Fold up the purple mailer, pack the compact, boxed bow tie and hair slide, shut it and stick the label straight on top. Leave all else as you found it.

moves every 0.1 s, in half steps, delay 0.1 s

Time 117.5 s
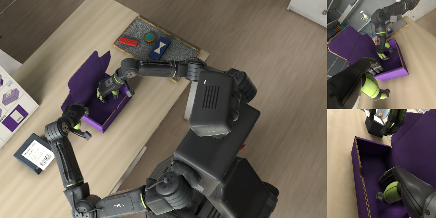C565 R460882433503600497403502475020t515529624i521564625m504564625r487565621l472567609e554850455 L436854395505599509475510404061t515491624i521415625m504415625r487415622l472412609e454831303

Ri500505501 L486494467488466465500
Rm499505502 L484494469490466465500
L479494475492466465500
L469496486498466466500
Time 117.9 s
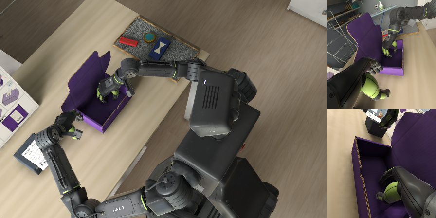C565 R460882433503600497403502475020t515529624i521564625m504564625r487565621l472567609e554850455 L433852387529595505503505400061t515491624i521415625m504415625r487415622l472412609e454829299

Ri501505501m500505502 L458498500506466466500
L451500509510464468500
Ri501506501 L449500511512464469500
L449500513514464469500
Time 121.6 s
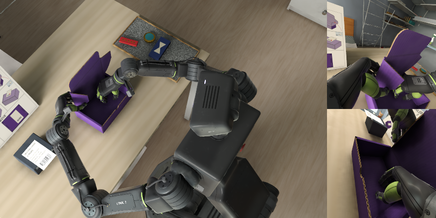C565 R460881433503600497403502475022t515528625i520566626m504565625r487565621l472567609e554850455 L431851420557557559571502429035t514485624i521435626m504437625r487437622l472434609e459841311

Ri500501500 L499498512496500498500t501491499m500502500r500503500
L500498508498500498500
Rm500508503 L498498504t501495500i500504500m500503500l500502500
Ri501500500 L498498504t501493499i500504499m500503500r500502500l500502500
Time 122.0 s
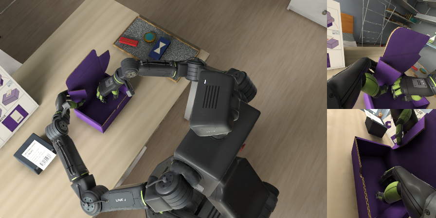C565 R460881433503600497403502475022t515528625i521566626m504566625r487565621l472567609e554850455 L431851423559558557570499429026t514476623i521435625m504435625r487439622l472436609e458840314

L498498504498500500500t501491499i500505499m500503500l500502500
Rm500507503 L498498504t501490498i500506499m500504500r500503500l500503500
Lt501490498i500506499e494492500
Lt501490498i499506499m500504499r500503500l500503500
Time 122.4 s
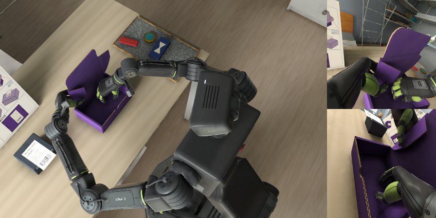C565 R460881433503600497403502475022t515528625i521566626m504566625r487565621l472567609e554850455 L430851423559558557570498429018t515472623i521439624m504439625r487441622l472439609e458840315

Lt500490497i499507498m500504499r500503500l500503500
Lt500490497i499508498m500504499r500503500l500503500
Rt500501499i499499500 L500498498t500490497i500509497m500504499r500503500l500503500
Rm499506503 Li500508498
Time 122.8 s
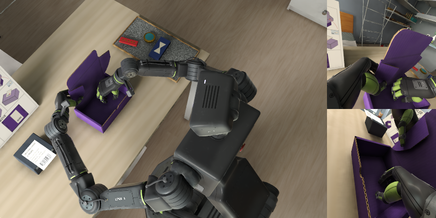C565 R460881433503600497403502475022t515528625i521566625m504566625r487565621l472567609e554850455 L430851424559558557570498429007t515465622i520443624m504443624r487444622l472442609e457839315

Li500508498m500503500r500502500l500502500
Lt501490497i500509497m500503499
Rt500499501 L500498496t500491497i500507497
L495498486t500497499i500502499m500500499
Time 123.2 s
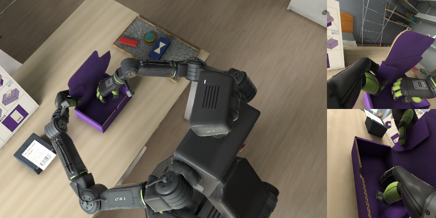C565 R460881433503600497403502475021t515529624i521565625m504566625r487565621l472567609e554850455 L430851423559558557570498429004t515464622i521444624m504445624r487447622l472445609e457839315

L488498471502500502500t500501500i499498500m500498500r500498500l500498500
Rm500506504 L477498455t500504500i499496500m500496500r500496500l500496500
Ri500499500 L471498444502500500500l500496500
L465498442
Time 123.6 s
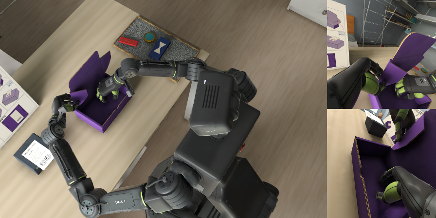C565 R460881433503600497403502475022t515529625i521565625m504565625r487565621l472567609e554850455 L427851417558558557571499429010t515467622i521441625m504442624r487444622l473443609e458839311

Rm500506503 L469500448t500498500
L482498469t500499501i500497501m500496501r500493500l500493500
Ri500501500 Lt500501502i501496501m500495501r500491500l500493500
L502498500t500503502m500495501l500493500
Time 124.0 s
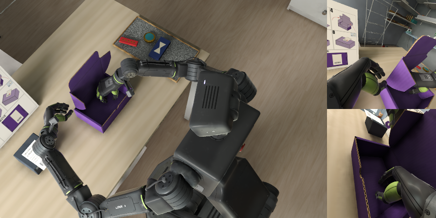C565 R460881433502600498403502475021t515528625i521564626m504565625r487565621l472567609e554850455 L421851407558557558571499429013t515467623i520439625m504439624r487440622l473438609e458838305

L502498502t500504501i500498500r500497500l500496500
Rm499506503 Li500499500
R508512500t500497500i500503500m499509503r500503500l500503500 L502498500i500499500
R508478498t500485500i500515500m499521502r500515500l500514500 L517498475498502504500
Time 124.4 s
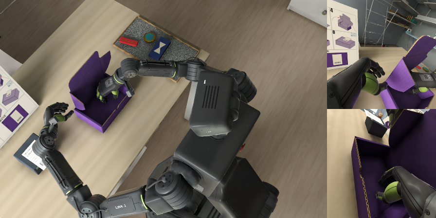C565 R460881433502600498403502475022t515528625i521565626m504565626r487565621l472567609e554850455 L421851407558557558571499429020t515471624i521436625m504436625r487434622l473432609e458838305

R508436496t500481500i500519500m500531500r501515501l499519501 L537498442496504508500
R513400487500498500500m500522498r501513500l500515500 L555498439491510516500
R529394482m501504498r500509500 L567496456485516525500
R544416506494498498500m501493499l501502500 L570498472478520529500
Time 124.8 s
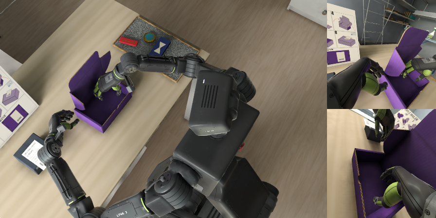C565 R462867431504600498403503474063t515511625i521584626m503593626r488581622l472586609e551847457 L429852398556565552567501426020t515471624i521435625m504436625r487435622l473432609e460838294

R552440543484498495500 L567500478476520529500
R556466573476498495500r500501500 L567500480478520527500
R555480589474498495500 L567500478478520527500
R557488595472498494500l500501499 L567500488478518529500e490478493
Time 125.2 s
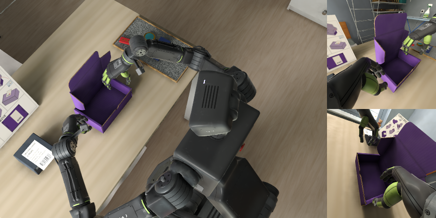C565 R472856441506599486404502473061t515509625i521584626m504585625r487585622l472588610e557843464 L443853392546583532555502417020t515471624i521435625m504436625r487435622l473432609e460834287

R557490593472498496500 L564500506480518531500
R545492589470502496500l500500499 L558502537484516533500
R527492584468510496500l500499500 L552502567486516535500
R504494568468520498500 L550502581486514535500
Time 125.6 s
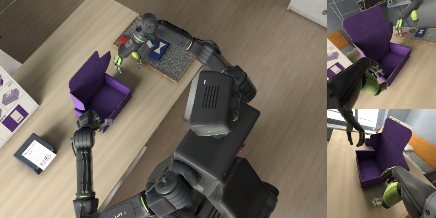C565 R482854459509593464404499474061t515509625i521584626m504585625r488585622l473588609e567840469 L455854395527595516545502411020t515471624i521435625m504436625r487435622l473432609e457831290

R485498553468528498500 L545504583488514535500
R474498541470532498500 L521506583488514527500
R472496538470532498500 L491510584487516517500
R472498536470532498500 L472526573488512507500
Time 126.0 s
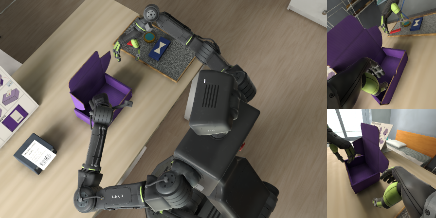C565 R479854470501582443400497494061t515509625i521584626m504585625r488585622l473587609e566840470 L461856413507600504535501406020t515471624i521435625m504436625r487435622l473432609e454833313

R470500536470532500500 L467548554492508504500
R456500536472532500500 L476570531498506502500
R436498532474532503500 L487586509
R418498527478528503500 L494578498
